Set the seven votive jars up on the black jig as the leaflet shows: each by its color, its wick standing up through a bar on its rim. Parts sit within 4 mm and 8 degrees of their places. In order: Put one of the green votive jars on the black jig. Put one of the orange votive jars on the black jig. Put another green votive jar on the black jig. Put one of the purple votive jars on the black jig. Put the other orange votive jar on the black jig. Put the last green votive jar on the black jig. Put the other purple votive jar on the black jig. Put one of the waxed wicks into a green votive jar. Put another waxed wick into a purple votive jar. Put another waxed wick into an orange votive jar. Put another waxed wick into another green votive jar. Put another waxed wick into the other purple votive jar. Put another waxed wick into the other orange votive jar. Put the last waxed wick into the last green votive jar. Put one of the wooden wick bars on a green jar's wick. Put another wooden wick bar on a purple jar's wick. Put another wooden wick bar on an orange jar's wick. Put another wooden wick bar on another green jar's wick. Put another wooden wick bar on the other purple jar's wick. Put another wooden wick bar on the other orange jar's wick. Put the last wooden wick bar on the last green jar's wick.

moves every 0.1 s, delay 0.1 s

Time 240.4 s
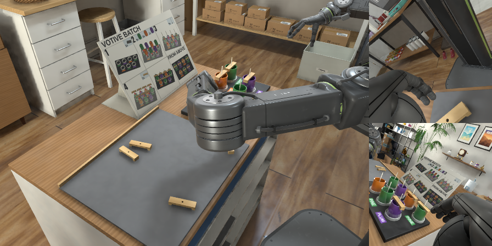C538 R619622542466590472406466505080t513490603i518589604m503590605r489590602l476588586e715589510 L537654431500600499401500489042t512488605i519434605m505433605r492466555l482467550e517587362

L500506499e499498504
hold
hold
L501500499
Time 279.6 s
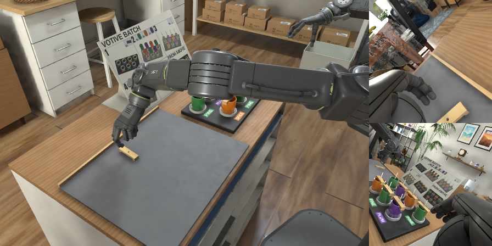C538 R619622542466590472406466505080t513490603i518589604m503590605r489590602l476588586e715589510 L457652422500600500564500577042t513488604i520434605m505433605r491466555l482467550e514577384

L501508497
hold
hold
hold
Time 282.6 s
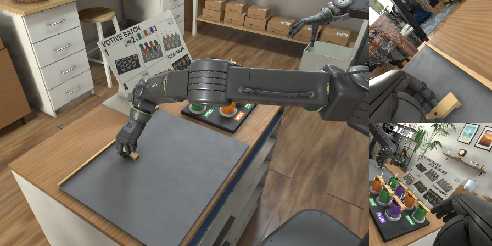C538 R619622542466590472406466505080t513490603i518589604m503590605r489590602l476588586e715589510 L457663420500600500563500578014t513475604i520448605m506449605r492466553l483467548e514582387

L500494500
L501486500r500500498l500500498
L501478499
L500469503500502500500e501485496
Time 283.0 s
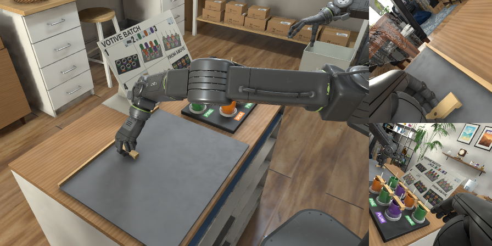C538 R619622542466590472406466505080t513490603i518589604m503590605r489590602l476588586e715589510 L456660421500600500563500578014t513475605i520448605m506449605r492466550l482467545e514581387

L498463510500504500500r500499498l500499498e502482501
L497462522500507500500
L495464535500512500500
L495469546500515500500
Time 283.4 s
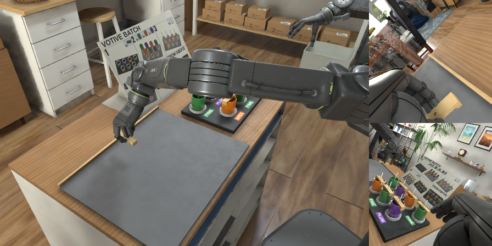C538 R619622542466590472406466505080t513490603i518589604m503590605r489590602l476588586e715589510 L456648425500600500567500574014t513475605i520448605m506449605r492465548l482466543e514576386

L496474552500518500500r500499499l500499499
L499479553500520501500
L502483552500521501500
L506486550500521501500e507496529
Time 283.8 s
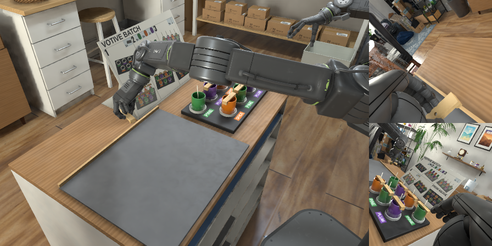C538 R619622542466590472406466505080t513490603i518589604m503590605r489590602l476588586e715589510 L454640442500600499581500559014t513475605i520448605m506449605r492464547l482465542e516574395

L509488548501521500500e507496526
L512489545501522500500
L516491542501522500500
L520492540500522500500
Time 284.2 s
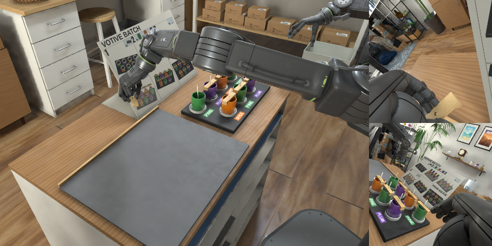C538 R619622542466590472406466505080t513490603i518589604m503590605r489590602l476588586e715589510 L457636459500600499593500537014t513475604i520448605m506449605r492464547l482465542e518572404

L524493536500522500500
L528494533500523500500
L532495529501523500500
L536495525501523500500
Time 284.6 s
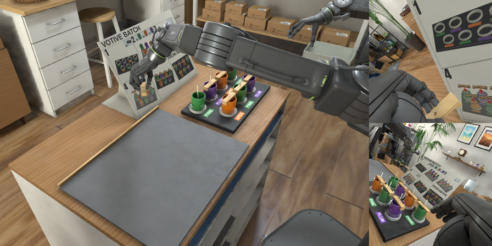C538 R619622542466590472406466505080t513490603i518589604m503590605r489590602l476588586e715589510 L465634471500600499599500511014t513475604i520448605m506449605r492464547l482465542e519571406

L540496522501522500500
L543496518501522499500
L546497515500522499500
L549498511500521499500
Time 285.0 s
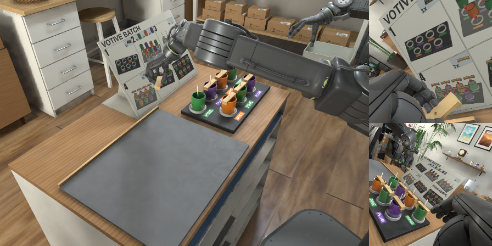C538 R619622542466590471406466505080t513490603i518589604m503590605r489590602l476588586e715589510 L479633479499600500599501485014t513475605i520448605m506449605r492464547l482465542e519568404

L552498508500521499500
L553498505500520499500
L553499502500519499500
L548499500500517499500
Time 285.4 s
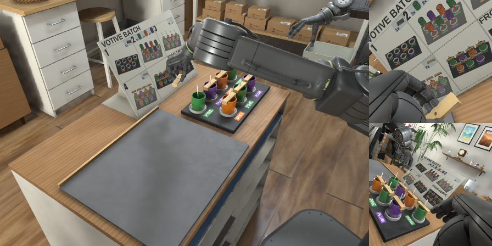C538 R619622542466590471406466505080t513490603i518589604m503590605r489590602l476588586e715589510 L496632482499600499592500461014t513475605i520448605m506449605r492464547l482465542e518566400

L540500498500513499500e500495495
L530500497500509499500e501495498
L520500498500506499500
L512499498
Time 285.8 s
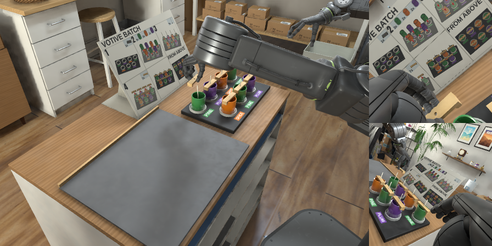C538 R619622542466590471406466505080t513490603i518589604m503590605r489590602l476588586e715589510 L509632482499600500585500448014t513475605i520448605m506449605r492464547l482465542e518565398

L506500498500502500500
L502500498
hold
L500500499500500499500
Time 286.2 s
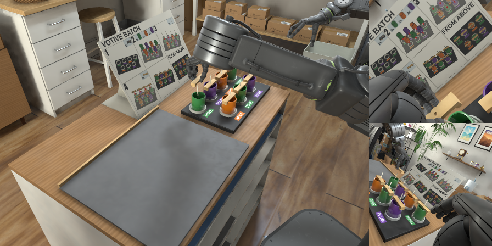C538 R619622542466590472406466505080t513490603i518589604m503590605r489590602l476588586e715589510 L511632482499600500584500446014t513475605i520448605m506449605r492464547l482465542e518564397

hold
L500499499
hold
hold
L500501499500501501500
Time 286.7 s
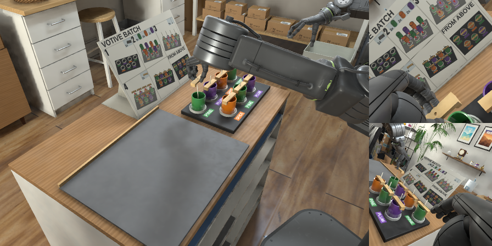C538 R619622542466590472406466505080t513490603i518589604m503590605r489590602l476588586e715589510 L511632482500600500584500446014t513475605i520448605m506449605r492464547l482465542e518564397

L500503498501503501500
L499509498501504501500e497509498
L499514498500504500500e495516497
L500518498m499506498
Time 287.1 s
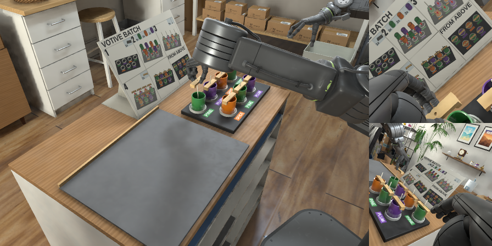C538 R619622542466590472406466505080t513490603i518589604m503590605r489590602l476588586e715589510 L511634481499600500582501443014t513475605i520448605m506449605r492464547l482465542e518565397

L501520498
L503521498
L505520497501500500500
L505518497
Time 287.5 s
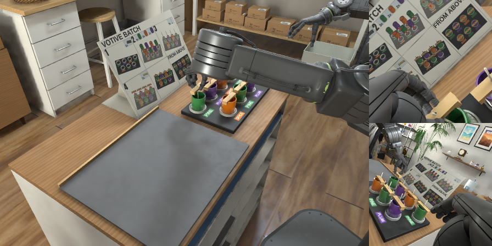C538 R619622542466590472406466505080t513490603i518589604m503590605r489590602l476588586e715589510 L511641481499600500582500442014t513475605i520448605m505449605r492464547l482465542e517570397

L503515498
L501511499
L500507499
hold
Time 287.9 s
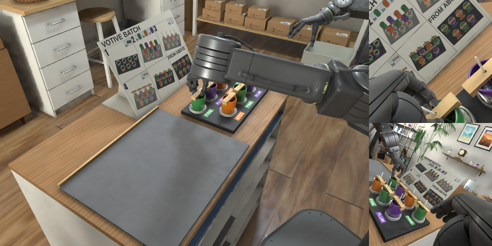C538 R619622542466590472406466505080t513490603i518589604m503590605r489590602l476588586e715589510 L512646481499600500582501442014t513475605i520448605m505449605r492464547l482465542e516573398

L501501499
hold
hold
hold
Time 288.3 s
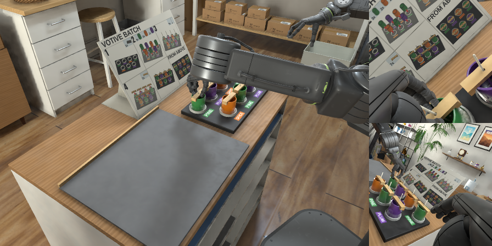C538 R619622542466590472406466505080t513490603i518589604m503590605r489590602l476588586e715589510 L512647481500600500582501442014t513475605i520448605m505449605r492464547l482465542e516574398

L500500499t500493498i500503499m500504498
Lt500498500i500501500m500501500
Lt500501500i500499500m500499500
L500500499t500501500i500498500m500499500
Lt500501500i500498500m500498500
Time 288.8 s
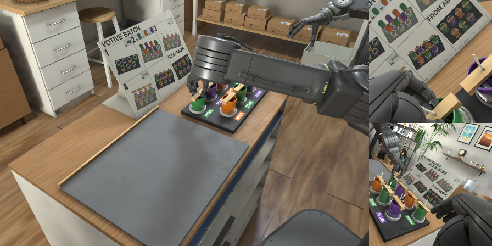C538 R619622542466590472406466505080t513490603i518589604m503590605r489590602l476588586e715589510 L512647481500600500582501442017t513477605i520447605m505448606r492464547l482465542e516574398

L500499499t500502500i500497500m500497500
L500495499t500505500i500494500m500493500r500501501l500501501
L500489499t500510500i500489500m500488500r500501504l501502502
L500479499i500490500m500489500r500501503l500501503
L501470498i500493500r500501505l500501503e502485496
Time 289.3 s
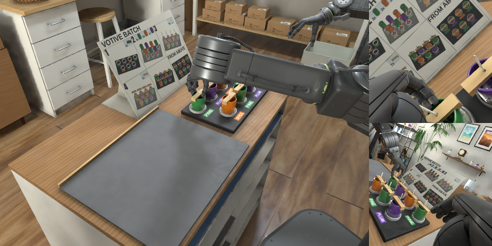C538 R619622542466590472406466505080t513490603i518589604m503590605r489590602l476588586e715589510 L512646481499600500582501442029t513482605i520440605m505440606r492465549l482466543e516573398

L501462497r500501504l500501505
L501457494499500500500r500501504
L502459485
L503464474l500500501
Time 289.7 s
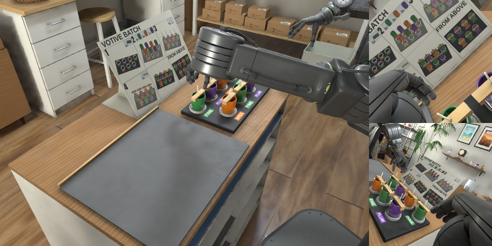C538 R619622542466590471406466505080t513490603i518589604m503590605r489590602l476588586e715589510 L512634480499600500582501442041t513488605i520433605m505434606r492466554l482467549e517568395

L504472459
L505479448e500499448
L506486444
L507492446
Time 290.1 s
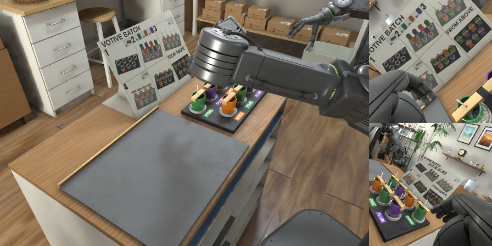C538 R619622542466590471406466505080t513490603i518589604m503590605r489590602l476588586e715589510 L513624469499600500582501442042t513488605i520433605m505434606r492467555l482467549e516566382

L506496454
L505498464
L503499475
L502500484
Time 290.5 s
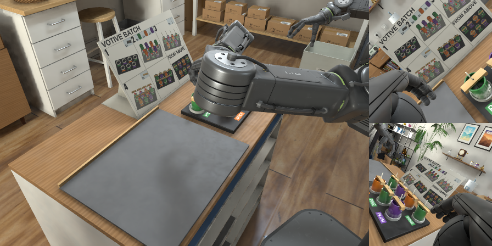C538 R619622542466590472406466505080t513490603i518589604m503590605r489590602l476588586e715589510 L515622453499600500581501442042t513488605i520433605m505434606r492467555l482467550e517570365

L501500491
hold
hold
hold
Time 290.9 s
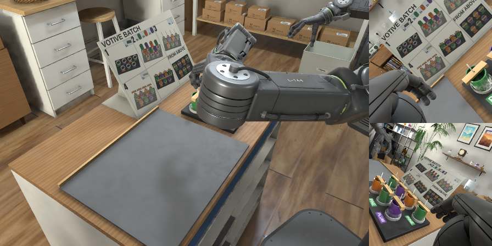C538 R619622542466590472406466505080t513490603i518589604m503590605r489590602l476588586e715589510 L516622449499600500582500442042t513488605i520433605m505434606r492467555l482467550e518572361

hold
hold
hold
hold
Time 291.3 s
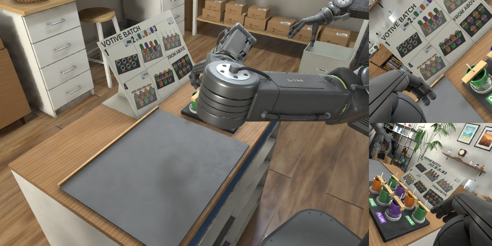C538 R619622542466590472406466505080t513490603i518589604m503590605r489590602l476588586e715589510 L516622449500600499582500442042t513488605i520433605m505434606r492467555l482467550e518572361

hold
hold
hold
hold
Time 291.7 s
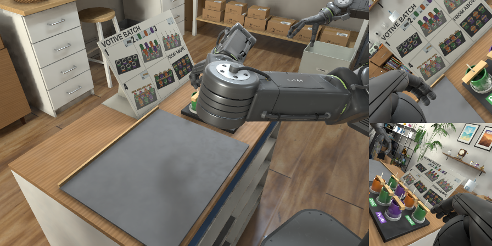C538 R619622542466590472406466505080t513490603i518589604m503590605r489590602l476588586e715589510 L516622449500600499582500442042t513488605i520433605m505434606r492467555l482467550e518572361

done
